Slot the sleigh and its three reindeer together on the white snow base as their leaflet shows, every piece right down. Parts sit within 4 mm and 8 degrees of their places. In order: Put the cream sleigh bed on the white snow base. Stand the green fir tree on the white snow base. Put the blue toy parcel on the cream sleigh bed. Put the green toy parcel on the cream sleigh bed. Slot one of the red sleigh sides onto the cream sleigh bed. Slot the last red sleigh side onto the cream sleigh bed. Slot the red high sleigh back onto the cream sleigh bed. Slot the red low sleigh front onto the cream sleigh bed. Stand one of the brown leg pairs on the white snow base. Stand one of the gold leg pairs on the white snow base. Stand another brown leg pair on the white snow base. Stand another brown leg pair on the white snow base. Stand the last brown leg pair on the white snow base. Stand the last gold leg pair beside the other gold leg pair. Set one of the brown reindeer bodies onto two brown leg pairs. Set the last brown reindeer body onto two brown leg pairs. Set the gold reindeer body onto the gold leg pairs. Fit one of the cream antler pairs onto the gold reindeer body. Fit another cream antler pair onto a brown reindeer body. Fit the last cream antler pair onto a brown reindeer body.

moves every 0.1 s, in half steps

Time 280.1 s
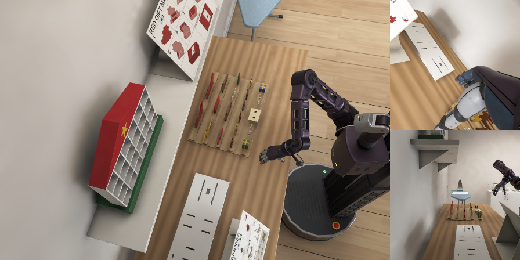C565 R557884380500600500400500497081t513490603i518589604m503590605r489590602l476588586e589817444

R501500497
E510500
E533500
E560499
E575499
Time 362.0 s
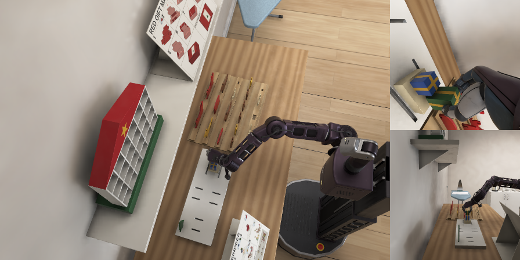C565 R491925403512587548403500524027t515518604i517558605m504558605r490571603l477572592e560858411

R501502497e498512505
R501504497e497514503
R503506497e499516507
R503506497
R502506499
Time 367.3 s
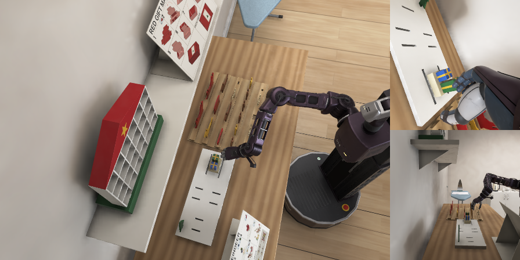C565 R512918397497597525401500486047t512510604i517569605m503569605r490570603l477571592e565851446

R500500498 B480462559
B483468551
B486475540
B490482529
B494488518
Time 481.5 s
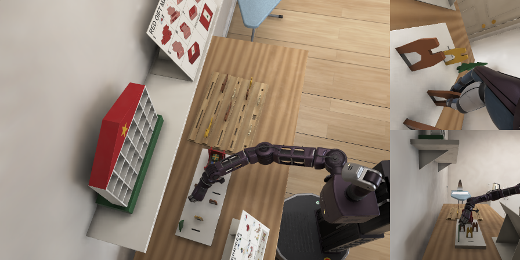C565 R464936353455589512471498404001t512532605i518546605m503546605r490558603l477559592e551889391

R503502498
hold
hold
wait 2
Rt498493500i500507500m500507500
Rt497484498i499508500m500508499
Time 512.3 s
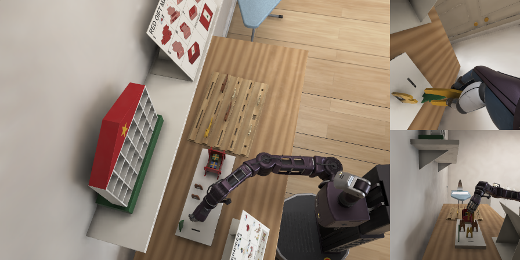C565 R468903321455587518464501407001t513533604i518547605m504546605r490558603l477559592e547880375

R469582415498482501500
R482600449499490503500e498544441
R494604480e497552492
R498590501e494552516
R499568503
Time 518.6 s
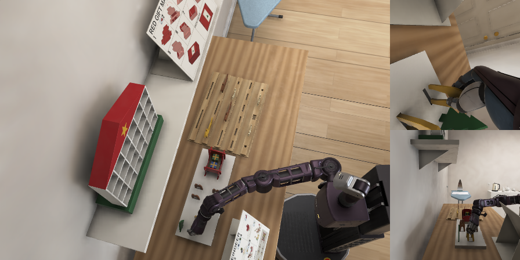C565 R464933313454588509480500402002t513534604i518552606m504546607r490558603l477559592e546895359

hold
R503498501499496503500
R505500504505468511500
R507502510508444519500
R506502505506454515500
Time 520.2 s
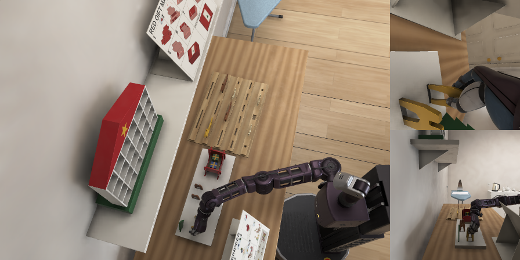C565 R464933314445583498508503400002t513534604i518552606m504546607r490558603l477559592e547896357

R503504498
R503504498
R503506501503500501500
R503508501e502500489
R502498499500500500500t498499501m499500498e500500500
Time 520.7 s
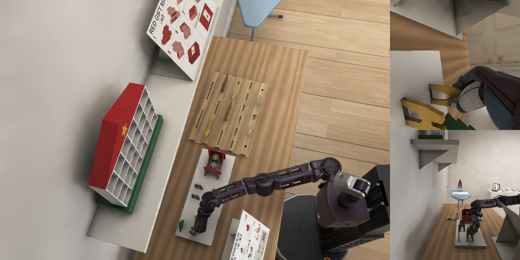C565 R464935314445583499509504400002t513534604i518552606m504546607r490558603l477559592e547895355

Rt497498501m499501498e499498503
Rt497498501m498502498
Rm499500498
Rt499502499m500498498
Rt500505498m501498500
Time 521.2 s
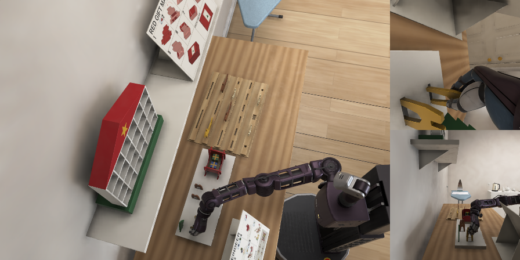C565 R464934314445583498509503400005t510531605i518549605m502547604r490558603l477559592e547895355

Rt500506497m502497501
R504502499t500506496m502495501
R503506498t500507496m502494500
R503508501t501509496m501493499
R503508498t502511496m499492497
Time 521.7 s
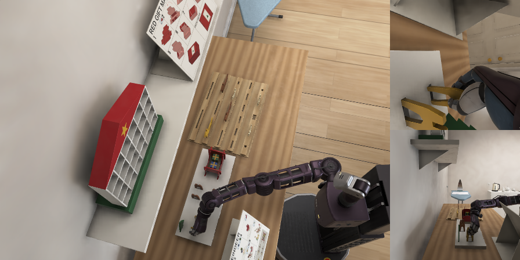C565 R464935314444583498509503400002t510534603i518550605m505547607r490558603l477559592e547896356

R503510498t502510497m498491495
R502498499
hold
hold
hold
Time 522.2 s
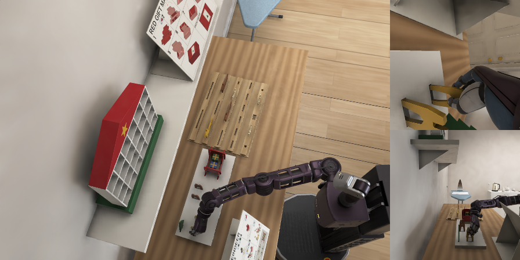C565 R464935314445583498509503400001t512535603i518552606m502546607r490558603l477559592e547896356

hold
hold
R503494501
R503490501e503488483
R502490499e503488483
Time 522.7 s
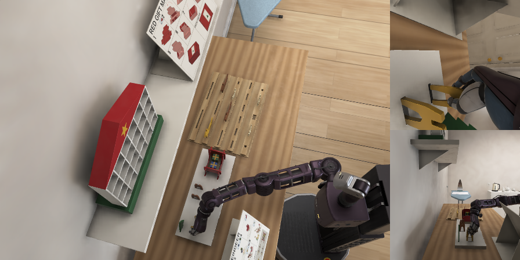C565 R464934314445583498509503400001t512535603i518552606m502546606r490558603l477559592e547895356

Re502494489
hold
hold
hold
R506502501499496498500
R507504503497494499500
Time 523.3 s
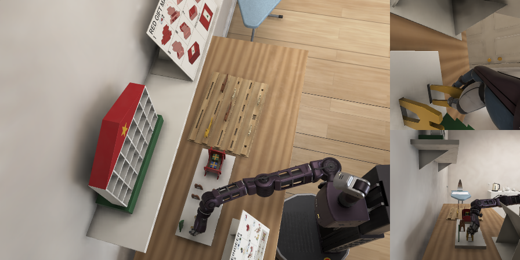C565 R464934314445583497509503400001t512535603i518552606m502546606r490558603l477559592e547895354

R505502504
R503500501498498501500
hold
hold
hold
hold
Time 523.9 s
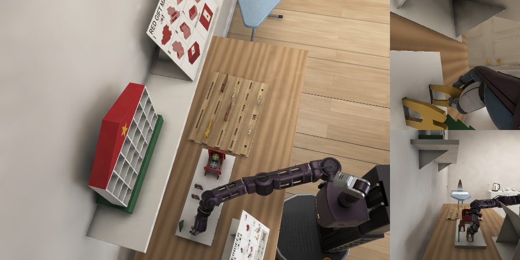C565 R464934314445583495512502401001t512535603i518552606m502546606r490558603l477559592e547896356

R503498501
R503496501e503494491
Re503492486
hold
hold
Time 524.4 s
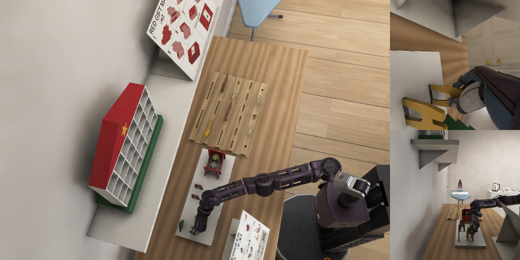C565 R464934314445583495512502401001t512535603i518552606m502546606r490558603l477559592e547895355

hold
R502500499e503494486
Re504492478
R502500496
Re502498492
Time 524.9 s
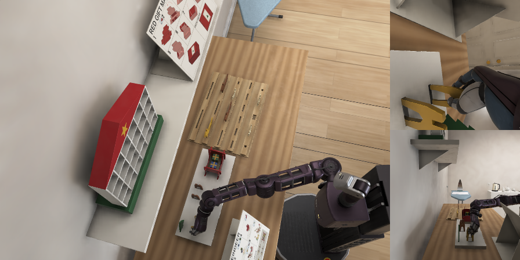C565 R464934314445583495512502401001t512535603i518552606m502546606r490558603l477559592e548894353

Re502498492
Re503496491
Re502496489
Re502496489
Re502496489
Re502496489
hold
R503500498e497506509
R503502498497500499500e497510517
hold
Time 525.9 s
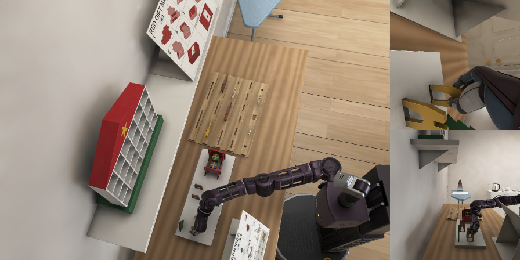C565 R464935314445583494511501401001t512535603i518552606m502546606r490558603l477559592e547895355

R503502501
R504504499
R503508498
R502508499e502500489
R502506499e504496481
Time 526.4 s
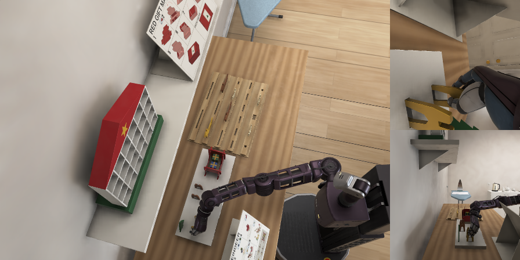C565 R464936314445583494511500401001t512535603i518552606m502546606r490558603l477559592e547897356

R503504498e500504500
R504506499e495514521
R503508501e498508511
R502506499e502500492
Rm502500498e503496486
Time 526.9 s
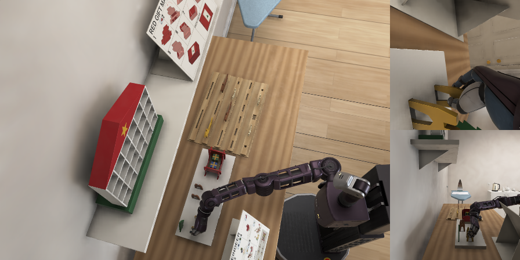C565 R464938314445583494511500401001t512535603i518552606m502546606r490558603l477559592e547898356

hold
Rm503500497
R503500501t500507497i500495499m502497496
Rm501493496
Rm499490496
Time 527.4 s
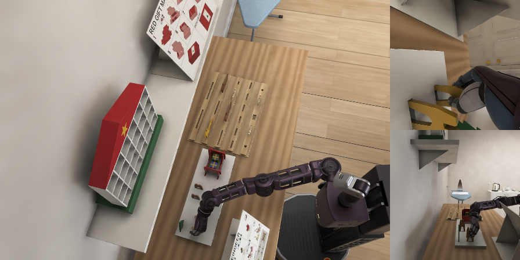C565 R464938314445583494511500401002t512536602i518553606m505549605r490558603l477559592e547897355

R502500499t497490503i500502500m500499498
Rt496476501i500503500m502508499
Rt497476500i500505500
Rt498481499i500502500m502510500
Rt500498500m499505501
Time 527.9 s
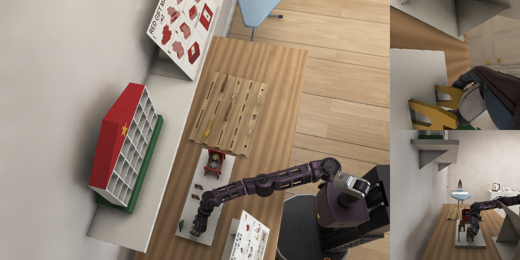C565 R464938314445583494511500401033t508511604i518556606m507557603r490558603l477559592e547897355

Rt501507500i500500499m497501501
Rt501510500
Rt501508500m498499501
Rm499499501
hold
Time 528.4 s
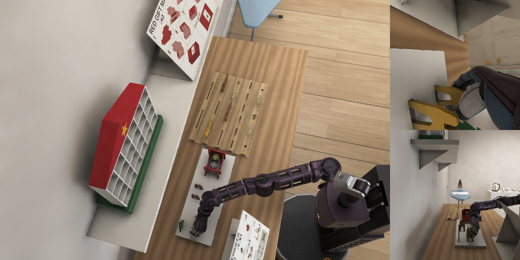C565 R464938314445583494511500401023t510521604i518556605m503557605r490558603l477559592e547897355

hold
Rt500501500
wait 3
Rt500506500i499494500m500495500
Rt501511500i500492500m500491500
Ri500492500m500490500
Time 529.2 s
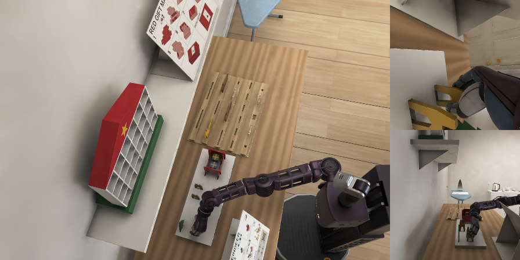C565 R464938314445583494511500401012t510527604i518552606m503552606r490558603l477559592e547897355

Ri500494500
Rt500506499i499492499
Rt501508499
Rt501510498i499490498
Rt502512497i500490497
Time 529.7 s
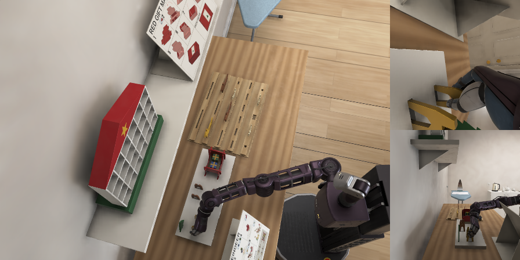C565 R464938314445583494511500401003t511532605i517549607m503546606r490558603l477559592e547897355

Rt502513495
Rt502514495
hold
hold
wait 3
Rt498487500i500506500m500509499
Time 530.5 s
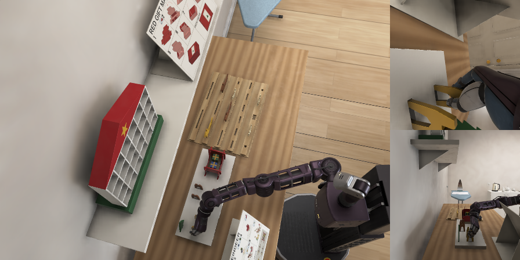C565 R464938314445583494511500401003t512533605i518550607m503546606r490558603l477559592e547897355

Rt498485498i500508500
Rt499486498i499508500m500508499
Rt499489499m500506501
Rt499499501i500501499m500503501
Rt500503501i500499499m500501501
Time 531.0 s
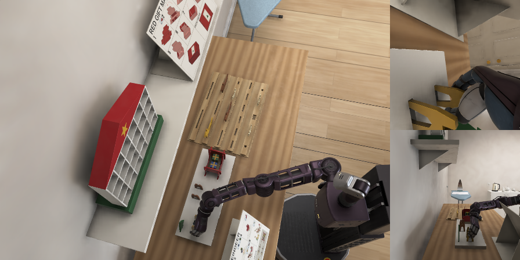C565 R464938314445583494511500401027t509517604i518557606m503557606r490558603l477559592e547897355

Rt500506501i500499499
Rt500504500
hold
hold
Rt501511500i500492500m500490500
Rt501511500
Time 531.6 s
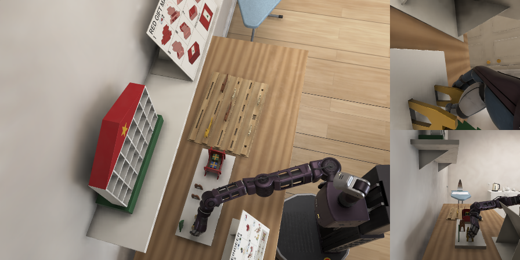C565 R464938314445583494511500401013t510527604i518553606m503552606r490558603l477559592e547897355

Ri500492500m500491499
Ri500494499
Rt501506499i500490498
Rt501508498i500488497
Rt502511497i499487496
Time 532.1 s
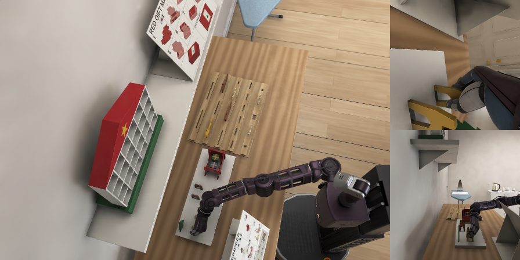C565 R464938314445583494511500401004t511530605i519548607m503546605r490558603l477559592e547897355

Rt502514496i499486495
Rt502516494
Rt502518493
hold
hold
R505502497
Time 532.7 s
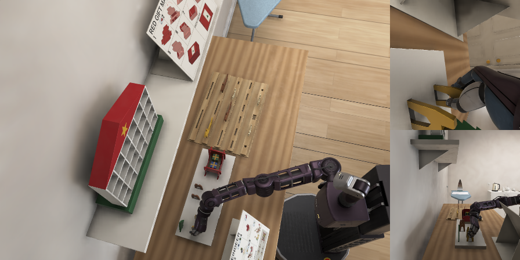C565 R464938314445583494511500401003t512532605i520549607m503546605r490558603l477559592e547897355

R505502494e500504507
Re500504507
hold
hold
hold
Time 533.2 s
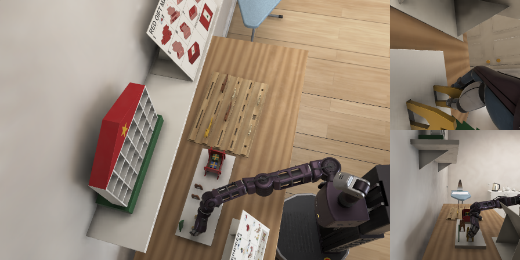C565 R464938313445583494511500401002t512532605i520549607m503546605r490558603l477559592e547898356

Rt497488499i500508500m500509500
Rt498485498i499508500
Rt499486497i498508500m500509500
Rt499490499i499506500
Rt499499501i499501499
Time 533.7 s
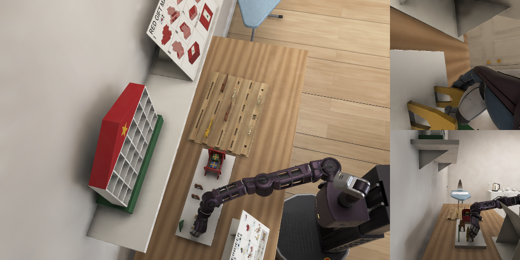C565 R464938313445583494511500401026t510518602i518557607m503556605r490558603l477559592e547898356

Rt499504502
hold
hold
Rt500502500
hold
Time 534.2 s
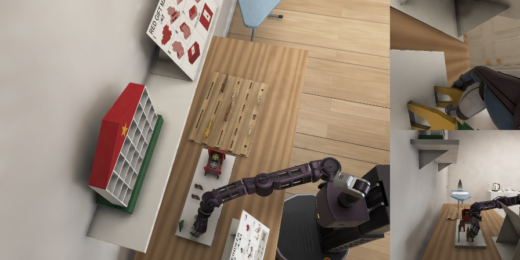C565 R464938313445583494511500401022t509522604i518557606m503557605r490558603l477559592e547898356

hold
hold
hold
hold
R503486498t503499500
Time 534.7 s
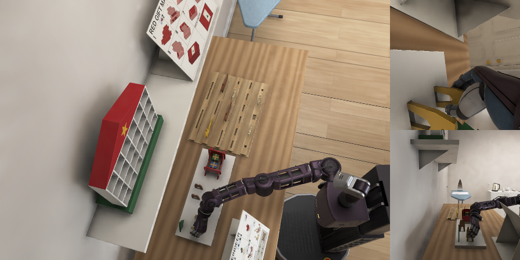C565 R464938313445583494511500401022t509522604i518557606m503557605r490558603l477559592e547898356

R502470499
R501448502
R501438504500502500500
R505444518502508499500
R511460534501514497500
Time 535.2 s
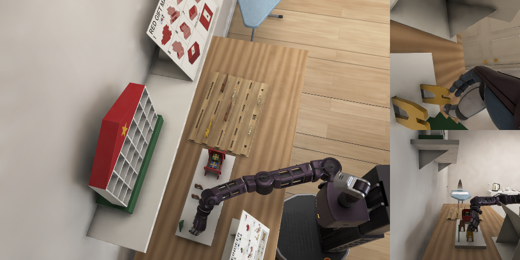C565 R464926314445583496509501400023t512521604i518557606m503557605r490558603l477559592e546892359

R516474545499516496500
R516474545499516496500
R521476563500522493500
R530478593499534488500
R537482618498542487500
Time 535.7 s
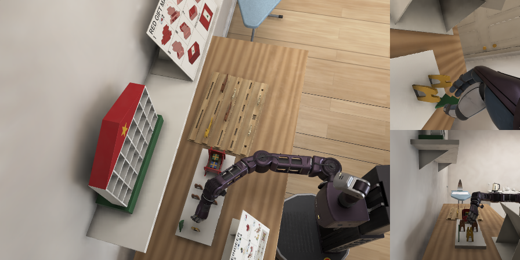C565 R469921331450586506489501401023t512521604i518557606m503557605r490558603l477559592e547891386

R536486621497544488500
R535490619495544486500
R535490619495542486500
R535490619495542486500
R536492623494544487500
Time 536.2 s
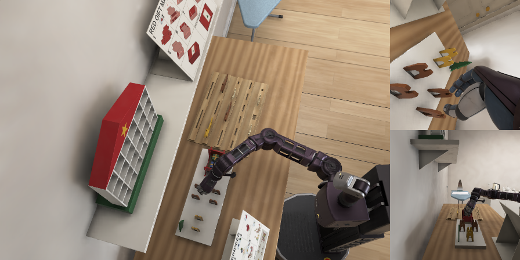C565 R478918363465592519453500412023t512521604i518557606m503557605r490558603l477559592e557889412

R536492621492544488500
R536490621492544488500
R534490622493544490500
R533490620492544491500e556486554
R534490622490544492500e559486552
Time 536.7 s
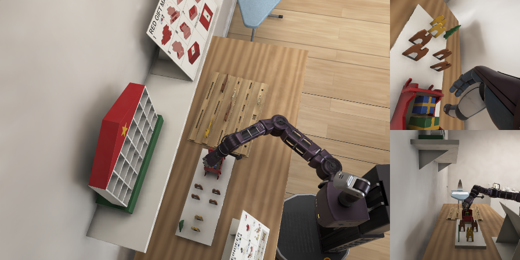C565 R487916395482596523422500437023t512521604i518557606m503557605r490558603l477559592e571888428

R536490621490544492500e551492543
R536490623490544492500e553500539
R534490622488542493500e546500532
R536490623489544495500
R537490625488544496500
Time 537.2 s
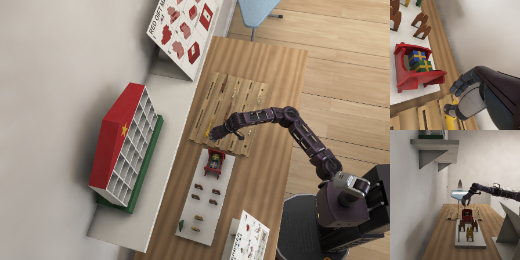C565 R497914427495598517404500471023t512521604i518557606m503557605r490558603l477559592e584887438

R536490623489544498500
R534490622489544498500
R537496622490544500500
R536502621488542501500
R535522619489542502500
